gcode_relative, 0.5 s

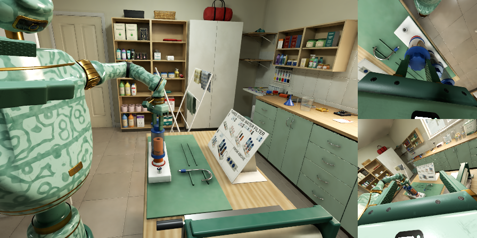R 358 -246 588, 45 89 -7, 82 -44 -36, 110. L 302 384 262, -2 2 -100, -83 56 2, 39. Base. Camera 578 -452 608, -19 93 -33, 98 21 2

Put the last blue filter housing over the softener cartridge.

T2 G91 G1 X-0.1 Y0.1 Z-35.3 A0.0 B0.0 C0.0 S30.4
